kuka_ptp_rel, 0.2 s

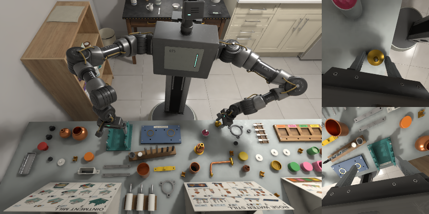R joints 111 39 -109 93 -84 16 142, 554 -327 258, 0 0 -100, 0 -100 0, 110. L joints 79 64 -120 131 -46 -22 60, 312 310 21, 2 -26 -97, -100 -10 0, 56. Torso joints 727. Base. Camera 911 -43 1090, -54 -6 -84, -12 99 1

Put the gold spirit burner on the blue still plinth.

L: PTP_REL {A1 -0.04, A2 0.01, A3 -0.02, A4 0.08, A5 -0.03, A6 -0.08, A7 0.03}
L: GRIP(15.9)
